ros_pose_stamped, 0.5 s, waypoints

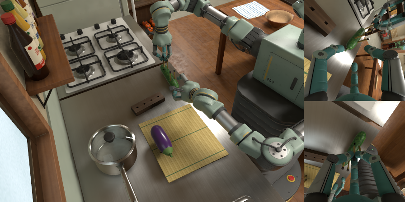R 373 -462 1028, 0 0 -100, -97 23 0, 3, tips 0 -10 147, 7 5 147, -8 5 147. L 408 -275 991, -20 -86 -47, -11 -46 88, 58, tips 0 37 147, 32 -19 147, -32 -18 147. Base. Camera 898 358 1770, -32 -60 -73, -83 55 -9
right_pose: {position: {x: 0.3726, y: -0.4618, z: 1.0282}, orientation: {x: 0.622, y: -0.783, z: 0.002, w: 0.000}}
right_gripper: {position: 0.0029}
right_thumb: {thumb_x: 0.0000, thumb_y: -0.0097, thumb_z: 0.1466}
right_index: {index_x: 0.0075, index_y: 0.0051, index_z: 0.1468}
right_middle: {middle_x: -0.0084, middle_y: 0.0047, middle_z: 0.1470}
left_pose: {position: {x: 0.4079, y: -0.2751, z: 0.9906}, orientation: {x: 0.852, y: -0.097, z: -0.057, w: 0.512}}
left_gripper: {position: 0.0580}
left_thumb: {thumb_x: 0.0000, thumb_y: 0.0369, thumb_z: 0.1465}
left_index: {index_x: 0.0321, index_y: -0.0186, index_z: 0.1467}
left_middle: {middle_x: -0.0321, middle_y: -0.0183, middle_z: 0.1467}
base: {forward: 0.0000, left: 0.0000, turn_left: 0.000}

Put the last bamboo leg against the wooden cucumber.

right_pose: {position: {x: 0.3725, y: -0.4672, z: 1.0107}, orientation: {x: 0.622, y: -0.783, z: 0.002, w: 0.000}}
right_gripper: {position: 0.0000}
right_thumb: {thumb_x: 0.0000, thumb_y: -0.0066, thumb_z: 0.1450}
right_index: {index_x: 0.0013, index_y: 0.0033, index_z: 0.1440}
right_middle: {middle_x: -0.0026, middle_y: 0.0018, middle_z: 0.1440}
left_pose: {position: {x: 0.3954, y: -0.3259, z: 0.9509}, orientation: {x: 0.852, y: -0.097, z: -0.058, w: 0.512}}
left_gripper: {position: 0.0578}
left_thumb: {thumb_x: 0.0000, thumb_y: 0.0371, thumb_z: 0.1460}
left_index: {index_x: 0.0322, index_y: -0.0185, index_z: 0.1463}
left_middle: {middle_x: -0.0325, middle_y: -0.0181, middle_z: 0.1462}
base: {forward: -0.0001, left: 0.0000, turn_left: 0.000}
